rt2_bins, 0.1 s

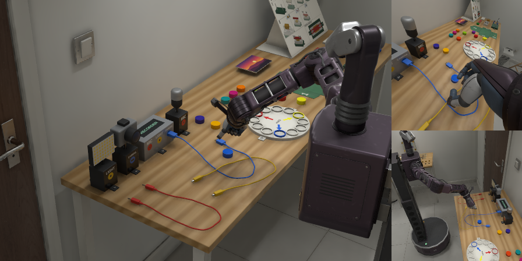R 477 -453 129, 46 7 -88, -9 -99 -13, 16, tips 14 19 90, 14 59 92, 6 37 62, -8 33 55, -18 33 50. Base. Camera -47 1066 1128, 32 -79 -52, -92 -39 2

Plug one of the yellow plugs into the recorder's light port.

0 129 131 124 131 128 142 203 128 128 128 128 128 128 128 128 128 128 128 128 128 128 128 128 128 128
